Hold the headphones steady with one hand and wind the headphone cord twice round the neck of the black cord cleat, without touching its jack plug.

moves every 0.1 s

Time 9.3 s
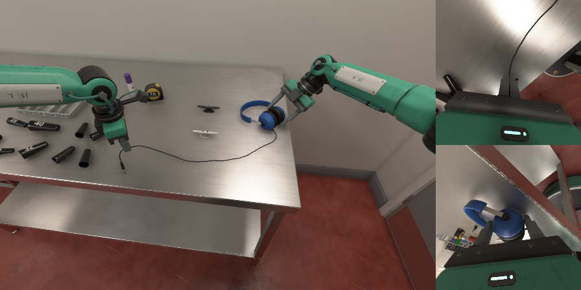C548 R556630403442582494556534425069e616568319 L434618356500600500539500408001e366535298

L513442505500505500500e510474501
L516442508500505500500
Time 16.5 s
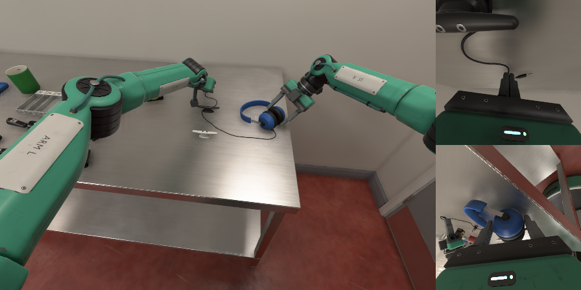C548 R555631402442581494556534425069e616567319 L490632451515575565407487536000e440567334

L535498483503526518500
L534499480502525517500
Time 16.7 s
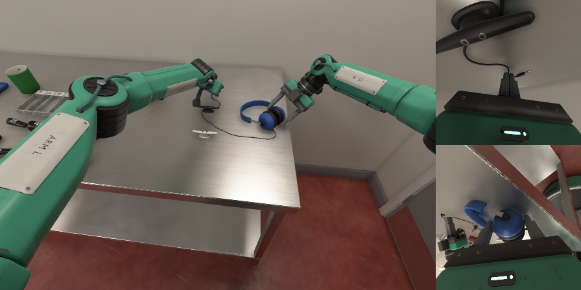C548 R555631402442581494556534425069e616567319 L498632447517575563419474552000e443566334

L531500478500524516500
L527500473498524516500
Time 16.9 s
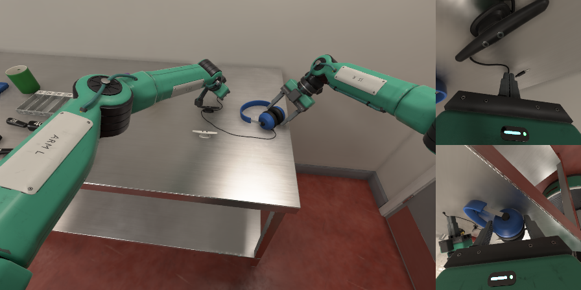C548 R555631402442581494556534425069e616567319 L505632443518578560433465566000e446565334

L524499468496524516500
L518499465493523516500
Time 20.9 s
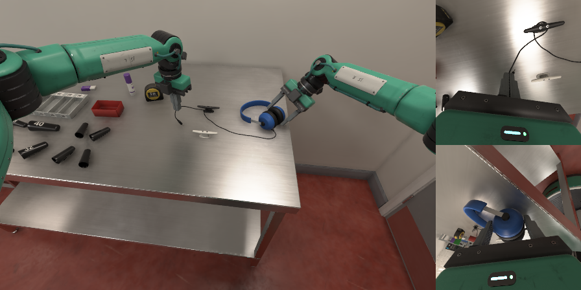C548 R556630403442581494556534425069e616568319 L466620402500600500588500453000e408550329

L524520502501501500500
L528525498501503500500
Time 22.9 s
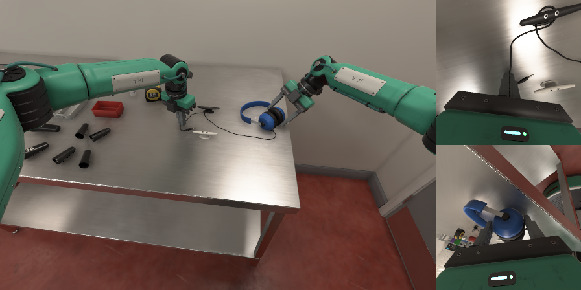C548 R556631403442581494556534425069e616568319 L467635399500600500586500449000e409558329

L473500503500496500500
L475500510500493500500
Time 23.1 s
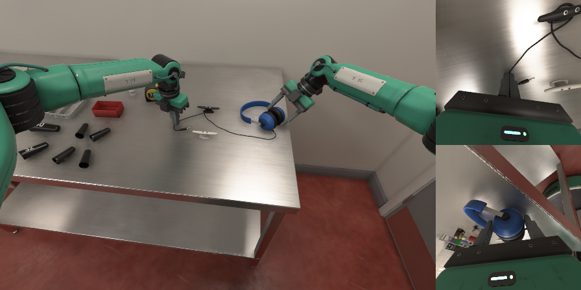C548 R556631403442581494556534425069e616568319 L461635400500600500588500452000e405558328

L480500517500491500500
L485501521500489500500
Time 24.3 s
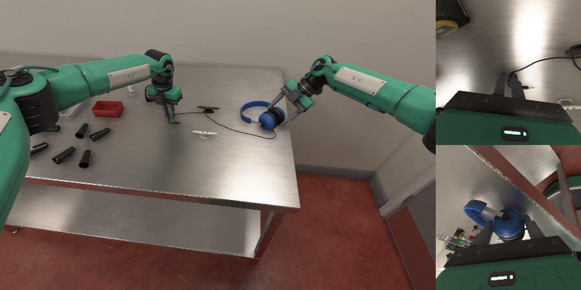C548 R556631402442581494556534425069e616568319 L455635410500600500594500467014e410560330

hold
L500498499
L500491499
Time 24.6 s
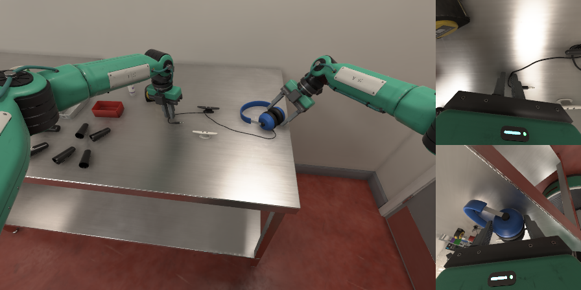C548 R556631402442581494556534425069e616568319 L455635410500600500594500467014e410560330

L500485499500496500525
L499487498500476500500
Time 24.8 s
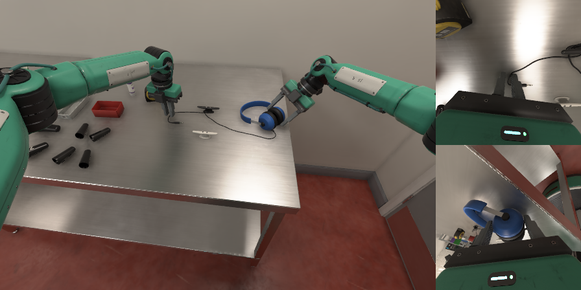C548 R556631402442581494556534425069e616568319 L455632410500600500595500469016e410559330

L499493498500454500500
L499498499500445500500
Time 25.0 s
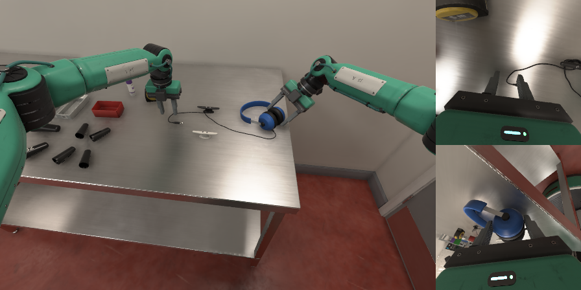C548 R556631403442581494556534425069e616568319 L454631410500600500600500501039e409558329

L500499499500444500500e506498502
L500499498500445500500
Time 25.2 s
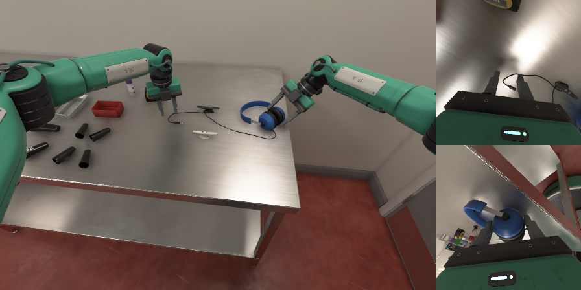C548 R556631402442581494556534425069e616568319 L455631410500600500591500542039e410557330

L500498498500444500500
L500499499500444499500
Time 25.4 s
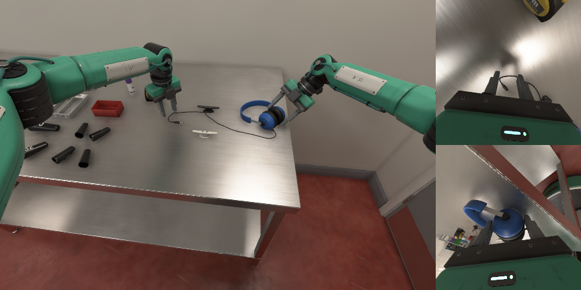C548 R555631402442581494556534425069e616568319 L455630410499600500566500575039e410556330

L500499499500444500500
L499499499500444500500e507498502
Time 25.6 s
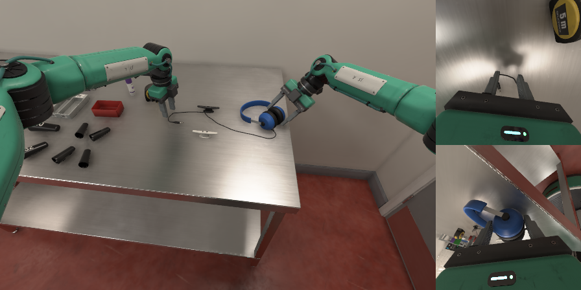C548 R556631403442581494556534425069e616568319 L455630410500600500530500595039e410556330

L500499499500444500500
L500499498500444500500
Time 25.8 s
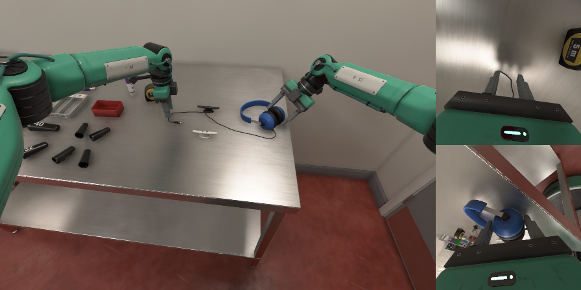C548 R556631403442581494556534425069e616568319 L455630410500600500489500599039e411554330

L499499498500444500500
L499498499500444500500
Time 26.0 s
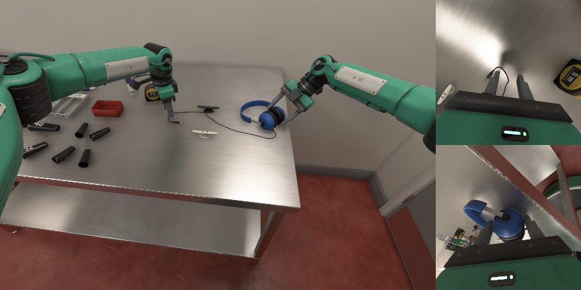C548 R555631402442581494556534425069e616568319 L454630410500600500449500586039e411554330

L500499499500445500500
L500499499500444500500e508495502
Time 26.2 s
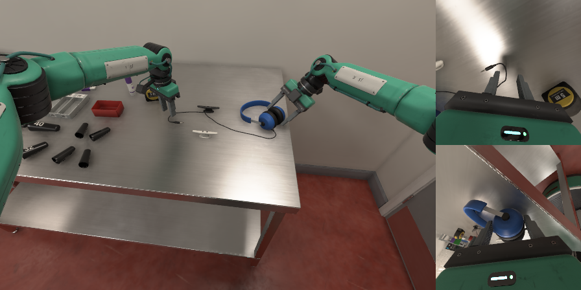C548 R556631403442581494556534425069e616568319 L455630410500600500418500558039e411553330

L500499498500445500500
L500498498500445500500
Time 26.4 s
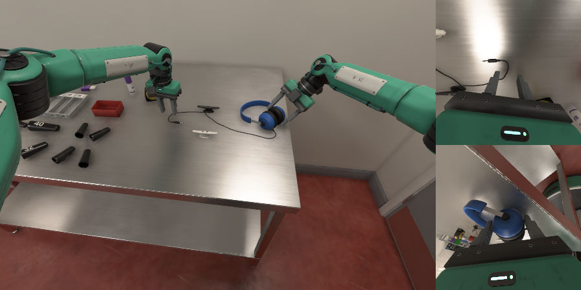C548 R555631402442581494556534425069e616568319 L455630410500600500402500520039e411551330

L500499498500445500500
L499499499500445500500
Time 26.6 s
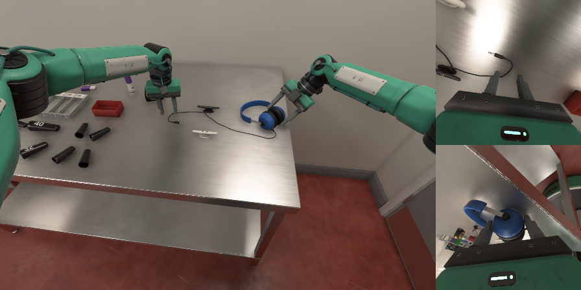C548 R556631403442581494556534425069e616568319 L455630410500600500402500479039e412550330

L499499499500444500500
L499499499500443500500
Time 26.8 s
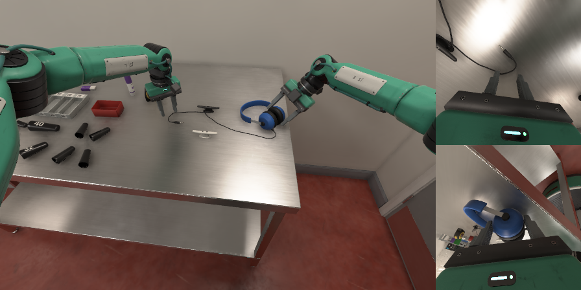C548 R556631403442581494556534425069e616568319 L454630410500600501419501441039e412550330

L500499499499444500500
L500499499499445500500
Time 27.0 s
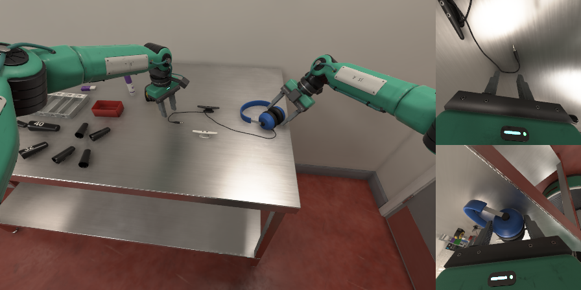C548 R556631403442581494556534425069e616568319 L455630410500600500450501414039e413549330

L500499498500444500500
L500499498500445500500e508496502
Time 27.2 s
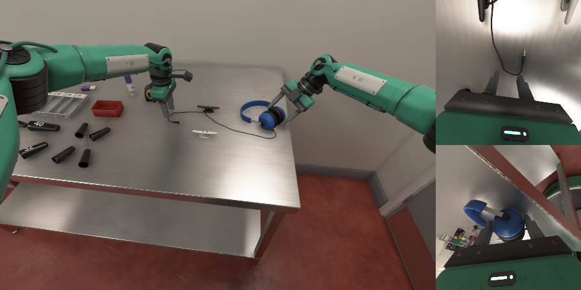C548 R555631402442581494556534425069e616568319 L455630410500600501490501401039e413548330

L499499499500445500500
L499499499499444500500
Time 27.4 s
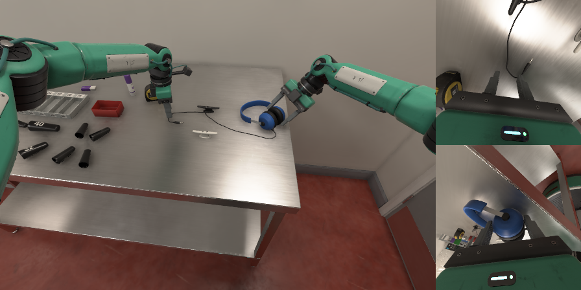C548 R556631403442581494556534425069e616568319 L455630410500600501531501405039e414546330

L500499498499448500500
L500499499500467500500
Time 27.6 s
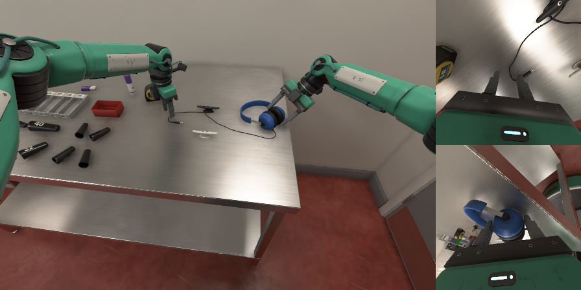C548 R556631403442581494556534425069e616568319 L455631410500600500565500424039e415545330

hold
L499499498
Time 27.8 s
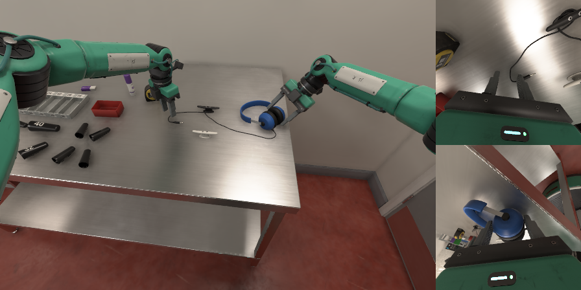C548 R555631403442581494556534425069e616568319 L455631410500600501573500431039e415545330

hold
L499499499500500500480
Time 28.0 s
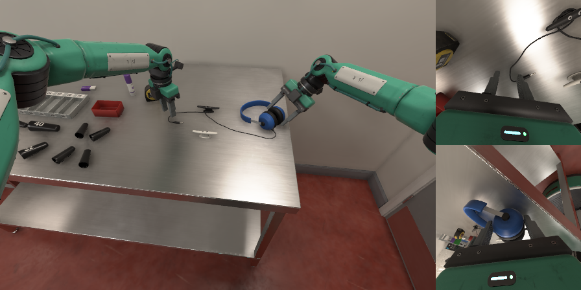C548 R556631403442581494556534425069e616568319 L455630410500600501573500431039e415545330

L500501499500499500500
L502503500500498500500
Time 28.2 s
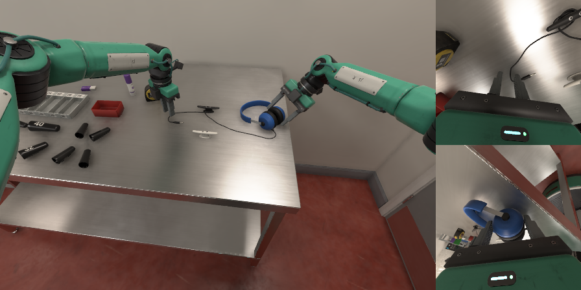C548 R556631403442581494556534425069e616568319 L455631410500600500573500432019e415545330

L502503500500498500500
L502503500500498500500
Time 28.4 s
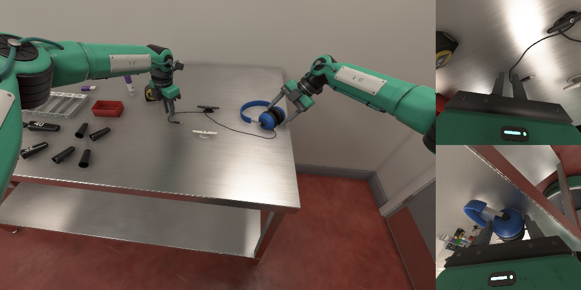C548 R555631402442581494556534425069e616568319 L455632411500600500574500433019e416546331

L502503500500497500500
L502503500500497500500
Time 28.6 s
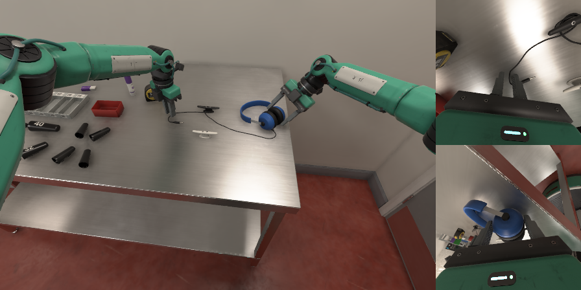C548 R556631403442581494556534425069e616568319 L456633411500600500576500434019e417547331

L501503500500497500500
L501503500
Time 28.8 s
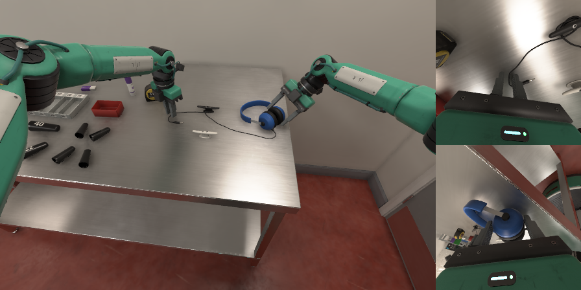C548 R555631402442581494556534425069e616568319 L456633411500600500577500436019e418547331

L500504499
L500504499
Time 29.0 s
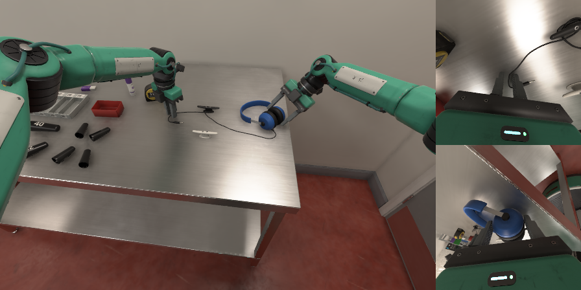C548 R555631402442581494556534425069e616568319 L456634411500600500577500436019e418548331

L499504499
L500504499
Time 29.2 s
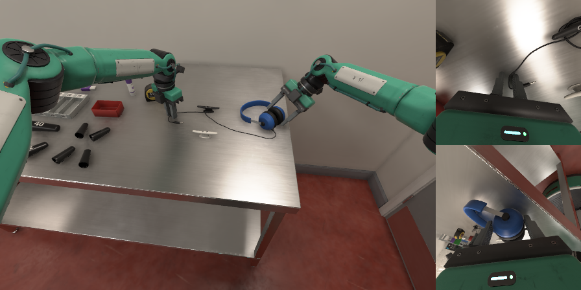C548 R556631402442581494556534425069e616568319 L456636411500600500577500436019e418549332

L500504498
L500499498
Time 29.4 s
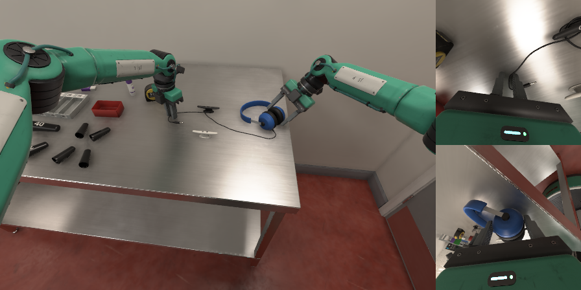C548 R555631403442582494556534425069e616568319 L456636412500600500577500437019e419549332

hold
hold
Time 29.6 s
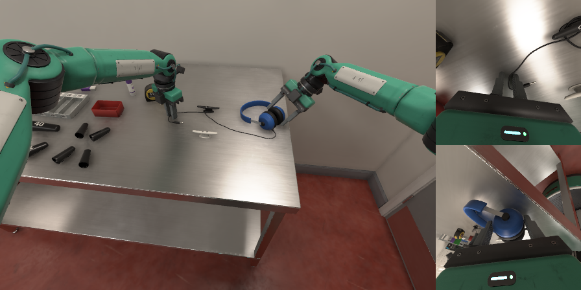C548 R555631402442581494556534425069e616568319 L456636411500600500577500436019e418549332

L499499499
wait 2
L500499499500500500481
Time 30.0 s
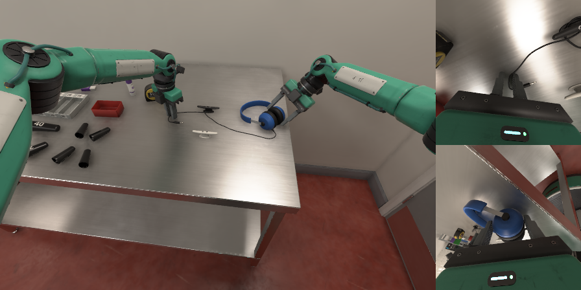C548 R555631402442581494556534425069e616568319 L456636412500600500577500436019e418549332

hold
L500499498
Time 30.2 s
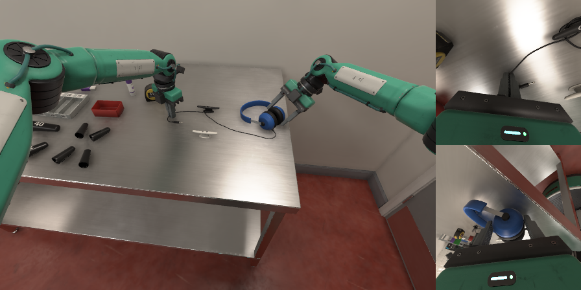C548 R555631402442581494556534425069e616568319 L456636412500600500577500436001e419549332

hold
hold
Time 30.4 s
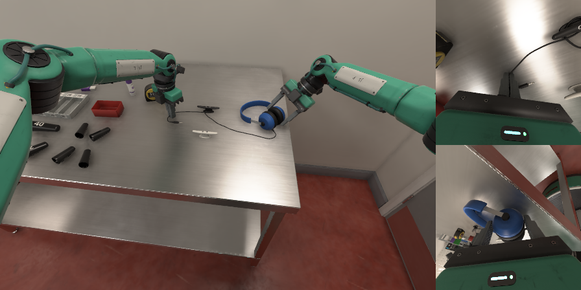C548 R555631402442581494556534425069e616568319 L456636411500600500577500436001e418549332

hold
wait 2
L497497500501511500500
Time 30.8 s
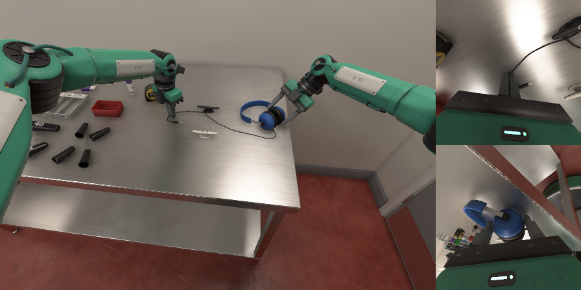C548 R555631402442581494556534425069e616568319 L456636411500600500577500436001e418549332

L494495502502523500500
L490495505503535500500
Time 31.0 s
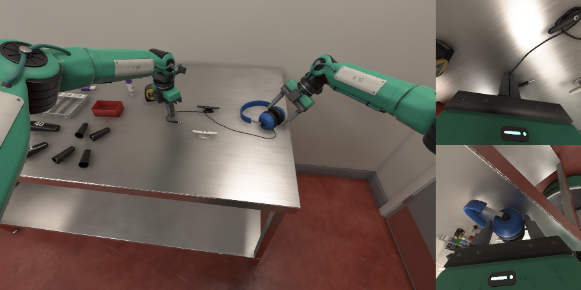C548 R555631402442581493556534425069e616568319 L455635412500600501566501425001e417549331

L488495509503544501500
L489496514505547502500
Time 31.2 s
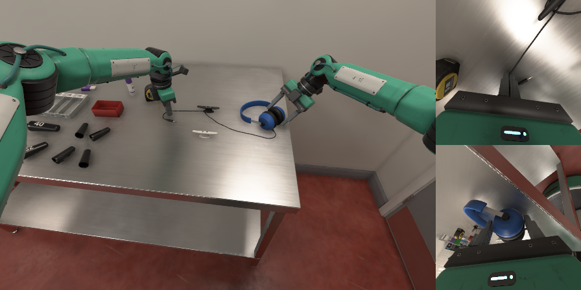C548 R556631402442581494556534425069e616568319 L453634414500600503538503408001e416550331

L492498519507547503500
L498498526511544504500
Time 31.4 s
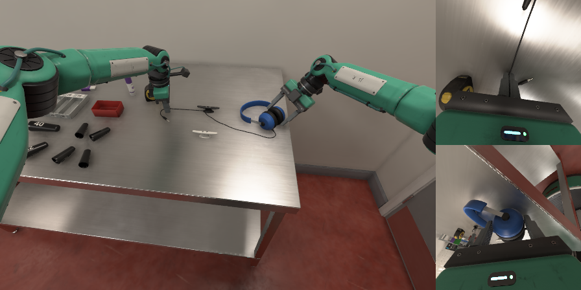C548 R555631402442581494556534425069e616568319 L451634418500600508504508400001e416552331

L506498532515542505500
L514498533517536506500
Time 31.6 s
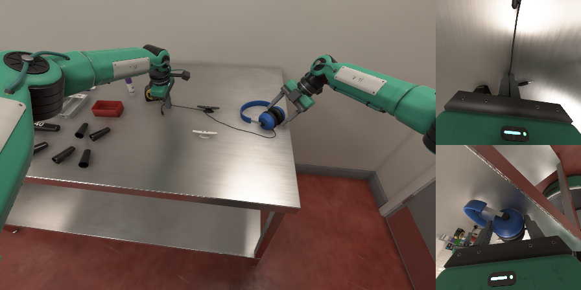C548 R556631402442581494556534425069e616568319 L452633425501598518473518405001e418554332

L521498532517532506500
L527497528517528506500
